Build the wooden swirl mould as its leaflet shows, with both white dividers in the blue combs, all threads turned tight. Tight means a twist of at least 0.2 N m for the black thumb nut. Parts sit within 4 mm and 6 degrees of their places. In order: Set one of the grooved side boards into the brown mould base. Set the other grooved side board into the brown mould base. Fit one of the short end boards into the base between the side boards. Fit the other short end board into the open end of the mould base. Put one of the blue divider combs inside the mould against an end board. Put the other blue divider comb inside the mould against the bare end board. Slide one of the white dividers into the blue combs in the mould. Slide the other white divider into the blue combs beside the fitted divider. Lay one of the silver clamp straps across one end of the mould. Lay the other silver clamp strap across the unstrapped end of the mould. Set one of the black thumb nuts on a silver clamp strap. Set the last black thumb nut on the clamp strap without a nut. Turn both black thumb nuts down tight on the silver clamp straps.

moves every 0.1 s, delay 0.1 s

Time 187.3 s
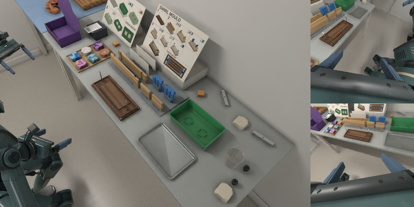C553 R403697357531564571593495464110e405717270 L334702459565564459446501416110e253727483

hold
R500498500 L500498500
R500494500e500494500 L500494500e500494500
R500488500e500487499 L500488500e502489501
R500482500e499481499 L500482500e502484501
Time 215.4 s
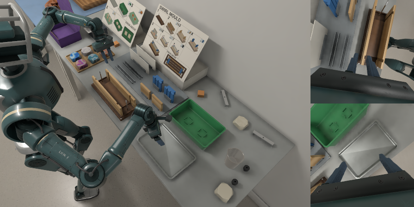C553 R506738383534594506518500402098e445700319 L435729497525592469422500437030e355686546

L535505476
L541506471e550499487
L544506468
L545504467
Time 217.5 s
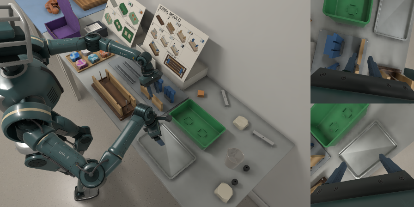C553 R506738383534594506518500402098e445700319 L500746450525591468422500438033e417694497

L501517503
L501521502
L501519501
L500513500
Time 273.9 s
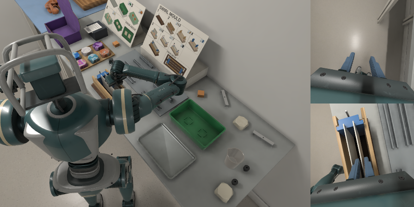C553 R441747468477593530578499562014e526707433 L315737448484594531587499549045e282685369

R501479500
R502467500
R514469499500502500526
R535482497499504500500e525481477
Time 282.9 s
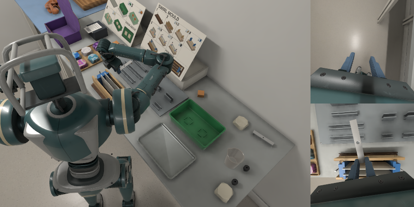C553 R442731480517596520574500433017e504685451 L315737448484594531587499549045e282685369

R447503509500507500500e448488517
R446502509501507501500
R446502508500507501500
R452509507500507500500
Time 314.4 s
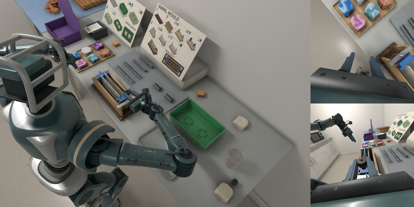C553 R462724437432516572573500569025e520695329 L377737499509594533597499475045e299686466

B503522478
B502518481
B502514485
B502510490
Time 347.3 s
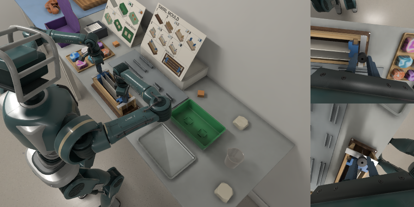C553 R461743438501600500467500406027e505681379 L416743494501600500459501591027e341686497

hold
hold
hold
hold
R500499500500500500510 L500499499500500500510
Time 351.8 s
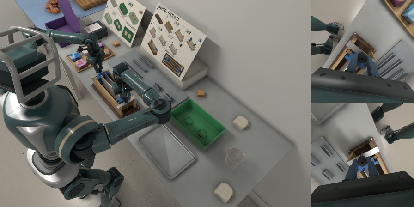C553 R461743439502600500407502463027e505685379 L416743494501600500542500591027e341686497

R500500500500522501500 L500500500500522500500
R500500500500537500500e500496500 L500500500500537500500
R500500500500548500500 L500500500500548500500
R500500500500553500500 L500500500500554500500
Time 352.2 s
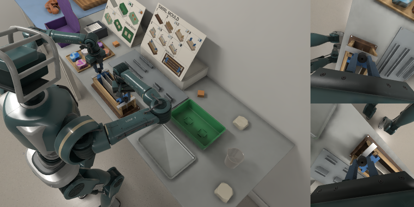C553 R461743439501600500401501511027e505684379 L416743494501600500580499560027e341686497

R500500500500555500500 L500500500500555500500e500499500
R500500500500556500500 L500500500500556500500
R500500500500556500500 L500500500500556500500
R500500500500556500500 L500500500500556500500
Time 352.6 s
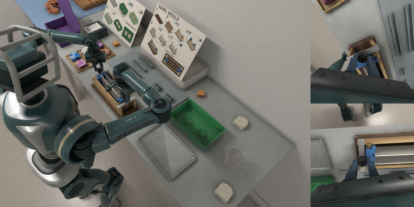C553 R461743438501600500441501580027e505684379 L416743494501600500598499482027e341686497

R500500500500556500500e500498500 L500500500500556500500
R499500500500556500500 L500500500500556500500
R499500500500556500500 L500500500500556500500
R499499500501556500500 L501500500500556500500
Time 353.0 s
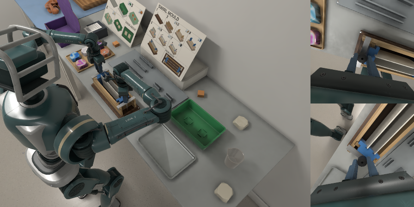C553 R461743438501600500519500598027e505684379 L416743494501600500554499416027e341686497

R499499500501556500500e500497499 L501500500500556500500e501498501
R499499500500556500500 L501500500500556500500
R499499501500555500500 L501500500500556500500
R500499501500555500500 L501500499500556499500
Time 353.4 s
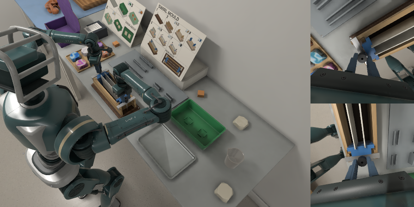C553 R461743438501600500585499552027e505683379 L416743494501600500474500403027e341686497

R500499501501556500500 L501500499500556499500e500499500
R500499501501556500500 L501500499500556500500
R500499501501556500500e499496501 L501500499500556500500
R500499501501557500500 L501500499500556500500
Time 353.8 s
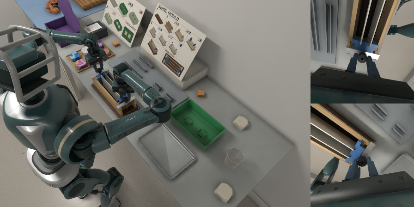C553 R461743438501600500596499473027e505683379 L416743494501600500412501453027e341686497

R500499501500556500500 L500500499500556500500e500499500
R500499501500556500500 L500500499500556500500
R500499501501556500500 L500500499500556500500
R500499501501556500500 L500500499500557500500
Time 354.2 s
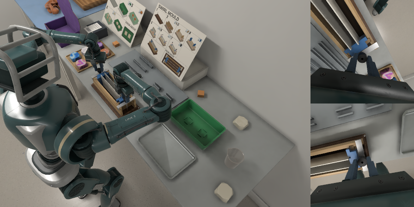C553 R461743438501600500545499411027e505682379 L416743494501600500406501533027e341686497

R500499500500556500500 L500499499500557500500
R500499500500552500500e500495499 L500499499500551500500e501496501
R500499500500544500500 L500499499500543500500
R500499500500530500500 L500499499500530500500
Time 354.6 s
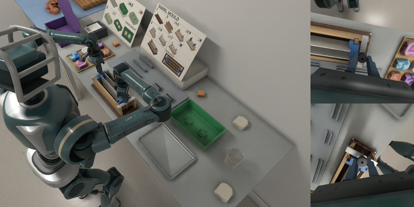C553 R461743438501600500472500404027e505681379 L416743494502600500454501589027e341685497

R500499500500513500500 L500499499500514500500
R500499500500503500500
hold
hold
hold
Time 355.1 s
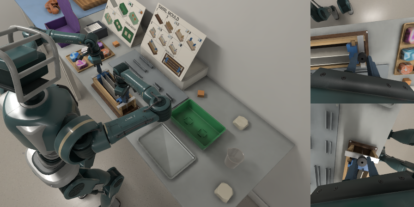C553 R461743438501600500461500408027e505681379 L416743494502600500465501594027e341686497

hold
R500498500
hold
hold
R500498500500500500510 L500499499500500500510
R500498500500500500508 L500499499500500500508
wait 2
R500501500500492500500 L500501501500492501500
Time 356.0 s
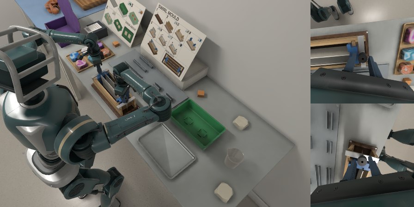C553 R461742438501600500461500408035e505681379 L416742494502600500466501594035e341686497

R500500500500478500500 L500500501500478500500
R500500499500464500500 L500500500500463500500
R500500499500453500500 L500500500500452500500
R500500500500446500500 L500500500500446500500
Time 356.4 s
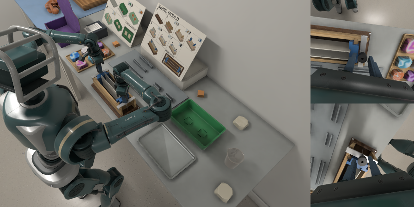C553 R461742438501600500499500400035e505681379 L416743494501600500432501573035e341686497

R500500500500444499500 L500500500500445500500e500499500
R500500500500444499500 L500500500500444500500
R500501500500444500500 L500501500500444500500
R500501500500444500500e500502500 L500501500500444500500e499499500
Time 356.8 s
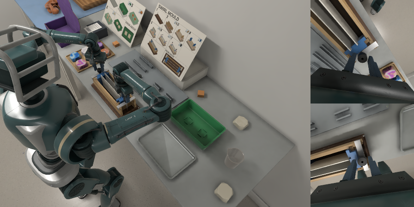C553 R461742438501600500573499431035e505682379 L416743494501600500400501500035e341686497

R500500500500444500500 L500500500500444500500
R500499500500444500500 L500499500500444500500
R500500500500445500500 L500500500500444499500
R500500500500445500500e500501499 L500500500500444499500e499498500
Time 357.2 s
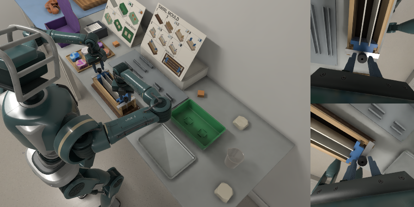C553 R461742438501600500600499507035e505683379 L416743494501600500432500427035e341686497

R500500500500444500500 L500500500500444500500
R500499500500444500500 L500499500500444500500
R500499500500444500500 L500499500500445500500
R500501500500444500500 L499501500500444500500
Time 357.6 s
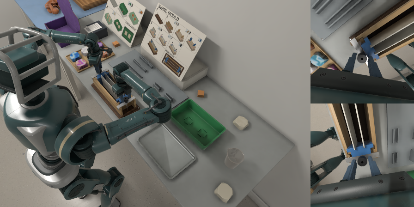C553 R461742438501600500563499578035e505684379 L417742494501600500508500400035e341686497

R500500500500444500500 L500500500500444500500e500497500
R500500500500444500500 L500500500500444500500
R500500500500444500500 L500500500500445500500
R500501500500444499500 L500501500500444500500
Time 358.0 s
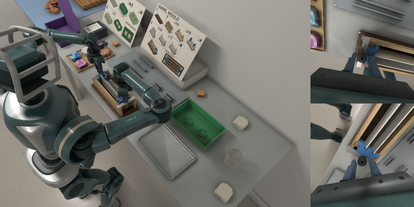C553 R461742438501600500485500599035e505684379 L416743494501600500579499439035e341685497

R501500500500444499500 L500500500500444500500
R500500500500444500500 L500499500500444500500e500499500
R500500500499445500500 L500499500500444500500
R500500500500444500500 L500500500500444500500
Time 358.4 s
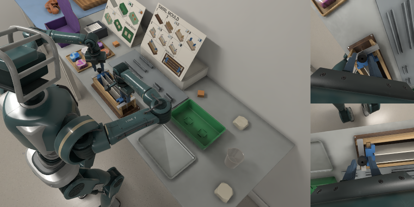C553 R461742438501600500417501556035e505684379 L416742494501600500599499517035e341685497

R500500500500444500500 L500501500500444500500e500499499
R500500500500449500500 L500500500500448500500
R500500500500456500500 L500500500500457500500
R500500500500470500500 L500500500500471500500
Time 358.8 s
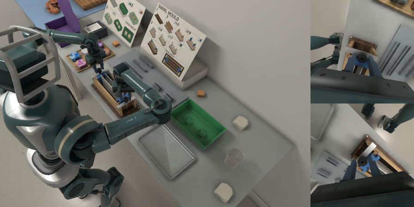C553 R461743438501600500402501481035e505685379 L416743494501600500558500581035e341685497

R500500500500486500500 L500500500500486500500
hold
hold
R500500500500501500465 L500500500500500500465
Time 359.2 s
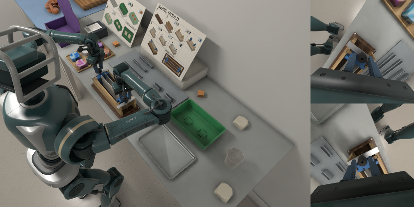C553 R461743438501600500407501462035e505685379 L416743494501600500542500591035e341686497

hold
hold
hold
hold
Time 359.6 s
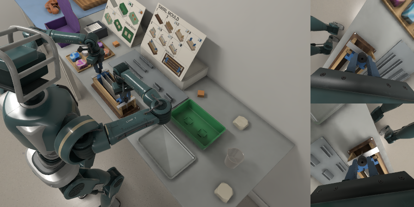C553 R461743438501600500407501463027e505685379 L416743494501600500541500591027e341686497

hold
R500500500500508500500e500496500 L500500500500508500500
R500500500500522500500 L500500500500522500500
R500500500500536500500 L500500500500537500500
R500500500500548500500 L500500500500548500500
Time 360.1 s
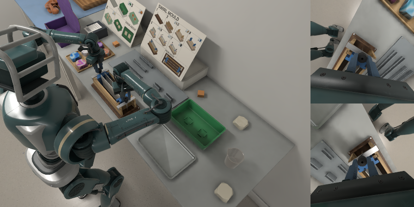C553 R461743438501600500401501484027e505684379 L416743494501600500560499580027e341685497

R500500500500554500500 L500500500500554500500
R500500500500555500500e500501499 L500500500500555500500e500498500
R500499500500556500500e500497500 L500500500500556500500
R500499500500556500500 L500500500500556500500
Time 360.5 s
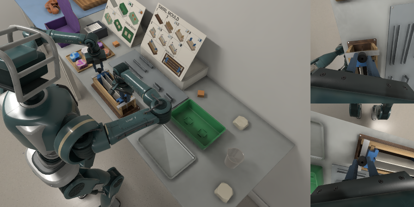C553 R461743438501600500419501558027e505684379 L416743494501600500599499514027e341685497

R500499500500556500500 L500500500500556500500
R500499500500556500500 L500500500500556500500
R500499500500556500500e499496501 L500500500500556500500
R500499500500556500500 L500500500500556500500
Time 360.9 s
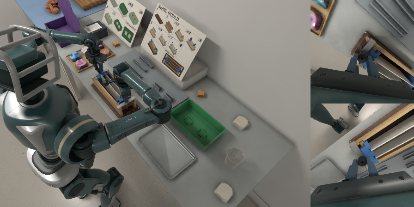C553 R461743438501600500488500599027e505684379 L416743494501600500577499436027e341686497

R500499500500556500500 L500500500500556500500e501499500
R500499500500556500500 L501499500500556500500
R500499500500556500500 L501499500500556500500
R500499500500556500500 L501499500500556500500
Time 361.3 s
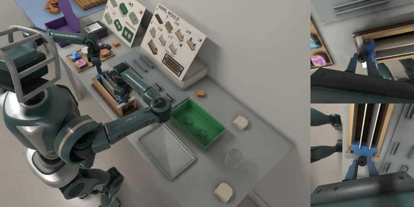C553 R461743438501600500565499576027e505683379 L416743494501600499505499400027e341686497

R500499500500556500500 L501499499500556500500
R500499500500555500500 L500499499500555500500
R500499500500556500500e500497500 L500499499500556500500e500496499
R500499500500556500500 L501499499500556500500
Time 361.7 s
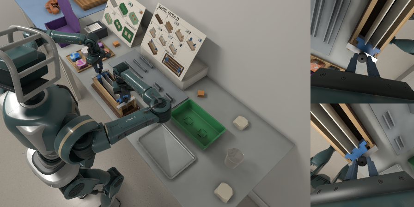C553 R461743438501600500600499503027e505683379 L416743494501600500430500429027e341686497

R500499500500556500500 L501499499500556500500
R500499500500556500500 L500499499500556500500
R500499500500556500500e499495501 L500499499500556500500
R500499500500556500500 L500499499500556500500
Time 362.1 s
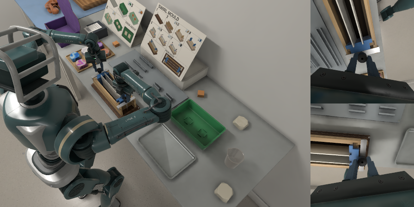C553 R461743438501600500570499428027e505682379 L416743494501600500400501503027e341686497

R500499500500556500500 L500499499500556500500
R500499500500556500500 L500499499500556500500
R500499500500552500500 L500499499500552500500e501498500
R500499500500544500500 L500499499500544500500
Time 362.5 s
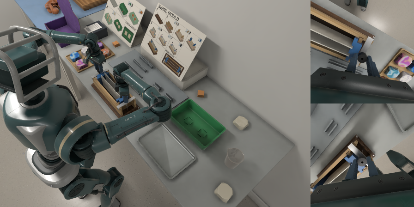C553 R461743438501600500495500400027e505681379 L416743494501600500434501575027e341686497

R500499500500530500500 L500499499500530500500
R500499500500514500500 L500499499500514500500
hold
hold
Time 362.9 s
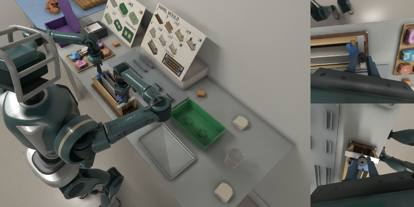C553 R461743438501600500460500408027e505681379 L416743494501600500466501594027e341686497

R500499500500500499510 L500499499500499500510
R500499500500500499508 L500499499500499500508
hold
hold
